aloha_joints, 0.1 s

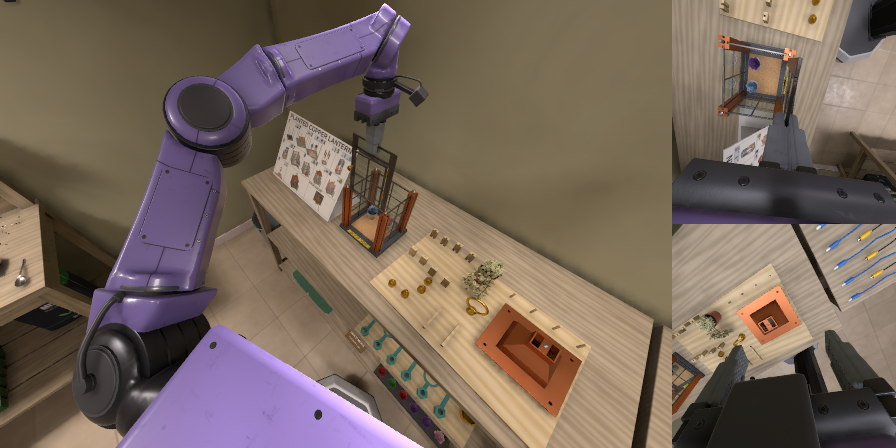R joints 167 17 -22 85 17 -91 49, 462 -479 400, 0 0 -100, -71 -71 0, 94. L joints 125 18 57 53 93 117 -124, 614 172 390, -2 -5 -100, -92 38 0, 3. Torso joints 842. Base. Head 26 50. Camera 119 34 693, 58 28 -77, 44 -90 0
[2.186, 0.308, 0.991, 0.916, 1.615, 2.039, -2.173, 0.03, 2.913, 0.294, -0.390, 1.479, 0.289, -1.592, 0.847, 1.00, 0.842, 0.000, 0.000, 0.000, 0.455, 0.873]

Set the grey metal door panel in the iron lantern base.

[2.184, 0.317, 0.993, 0.931, 1.615, 2.028, -2.162, 0.00, 2.914, 0.294, -0.391, 1.481, 0.289, -1.591, 0.846, 1.00, 0.842, 0.000, 0.000, 0.000, 0.455, 0.873]
